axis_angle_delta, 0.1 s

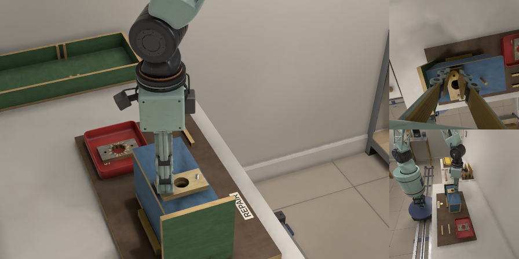R 536 -377 206, 0 0 -100, -32 -95 0, 24. Camera 834 547 1094, -29 -73 -62, -93 37 0

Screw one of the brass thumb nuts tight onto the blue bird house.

position: 0.0 0.0 0.0; rotation: 0.01 0.01 -1.00 2.6; gripper: 3.5
